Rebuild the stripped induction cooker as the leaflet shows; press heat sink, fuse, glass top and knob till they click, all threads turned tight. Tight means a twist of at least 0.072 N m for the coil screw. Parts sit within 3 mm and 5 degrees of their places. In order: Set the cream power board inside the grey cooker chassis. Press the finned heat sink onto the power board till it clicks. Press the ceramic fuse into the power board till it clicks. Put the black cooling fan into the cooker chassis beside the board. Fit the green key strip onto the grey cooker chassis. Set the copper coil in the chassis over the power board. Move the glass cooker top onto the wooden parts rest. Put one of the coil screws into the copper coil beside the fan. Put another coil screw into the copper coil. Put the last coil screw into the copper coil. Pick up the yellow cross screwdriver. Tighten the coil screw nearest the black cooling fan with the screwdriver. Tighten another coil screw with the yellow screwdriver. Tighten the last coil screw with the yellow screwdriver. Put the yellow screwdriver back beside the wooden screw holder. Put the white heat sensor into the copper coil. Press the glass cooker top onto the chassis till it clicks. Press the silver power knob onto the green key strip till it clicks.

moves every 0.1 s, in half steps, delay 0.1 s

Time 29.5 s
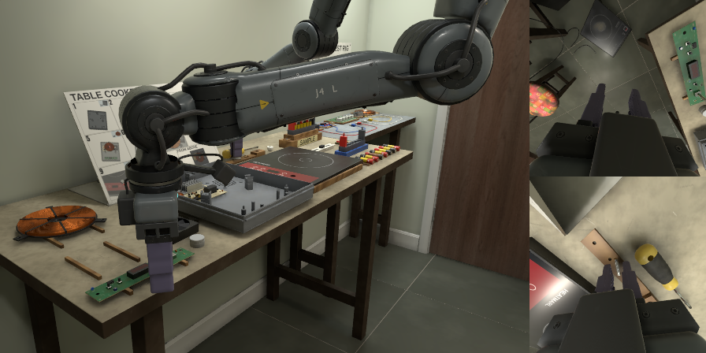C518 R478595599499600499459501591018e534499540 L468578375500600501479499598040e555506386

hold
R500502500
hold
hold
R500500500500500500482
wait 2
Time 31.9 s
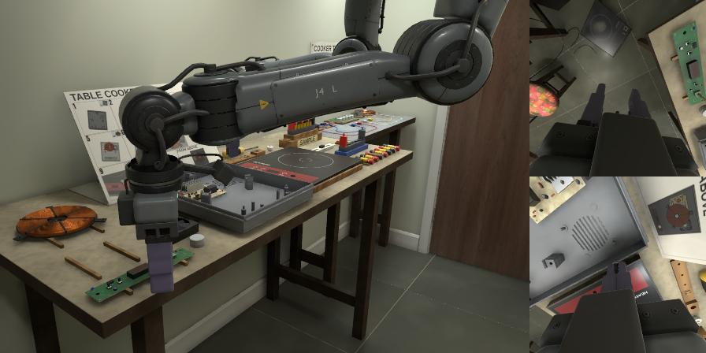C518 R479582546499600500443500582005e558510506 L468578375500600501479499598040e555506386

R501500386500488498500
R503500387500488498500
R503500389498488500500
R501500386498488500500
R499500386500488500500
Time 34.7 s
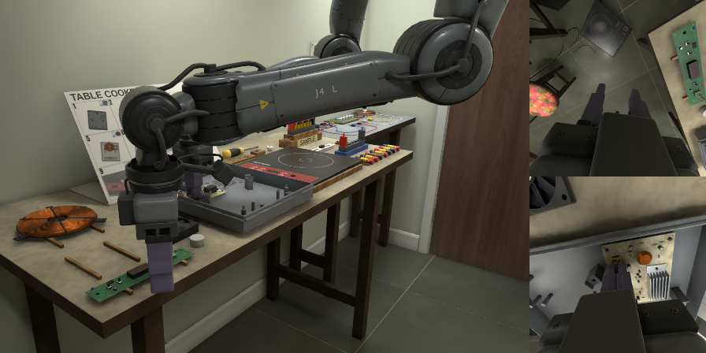C518 R459593496501600500421500561005e543509508 L468578375500600501479499598040e555506386

hold
R500496500
R500486500
R500486498500500500495
R500492498500500500489
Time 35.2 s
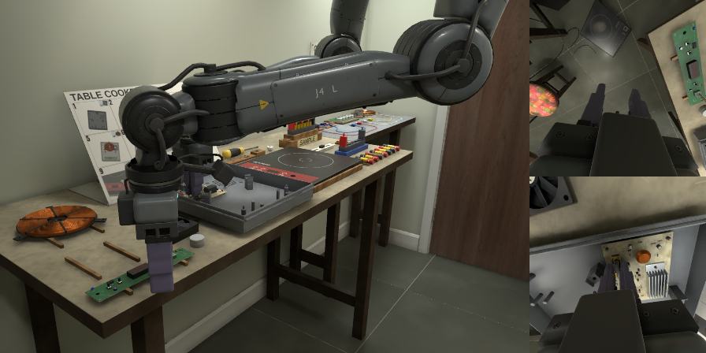C518 R459591496501600500421500561002e544509508 L468578375500600501479499598040e555506386

hold
hold
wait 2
R500504500
R500508500
R502510500
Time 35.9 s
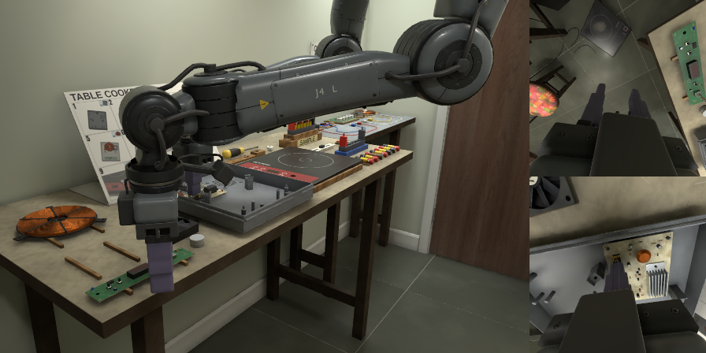C518 R459591496501600500421500561000e544509508 L468578375500600501479499598040e555506386

R504508503
R504508503
R506510501
hold
hold
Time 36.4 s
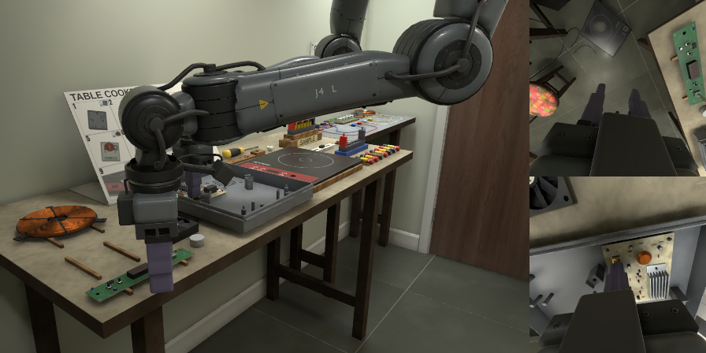C518 R459592496500600500421500561000e544509508 L468578375500600501479499598040e555506386

hold
hold
hold
hold
R504492501
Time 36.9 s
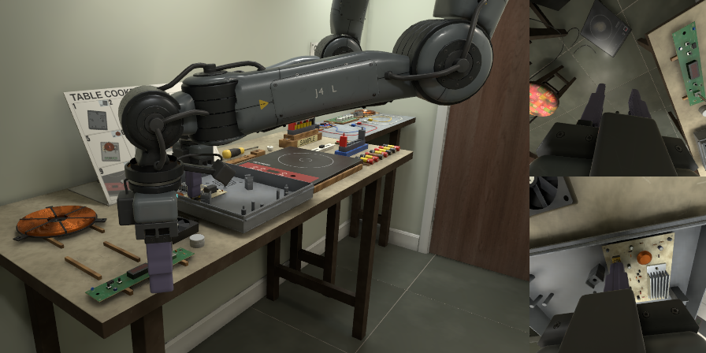C518 R459592496500600500421500561000e544509508 L468578375500600501479499598040e555506386

R504476501
R500464500
R498462502
R498464500
R498468500
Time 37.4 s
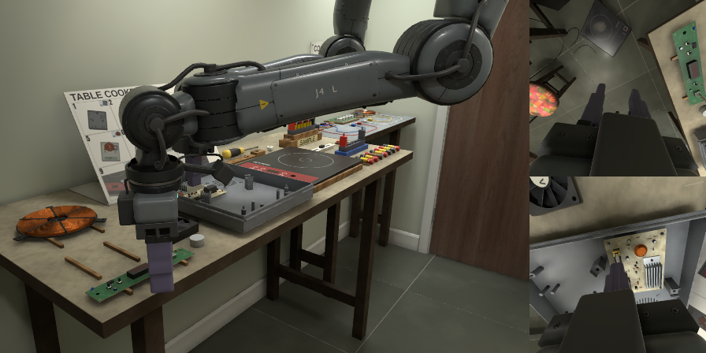C518 R459585496500600500421500561000e546509508 L468578375500600501479499598040e555506386

R500482500
R500494500
hold
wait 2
R493498450500498500540
R487496398500496500540
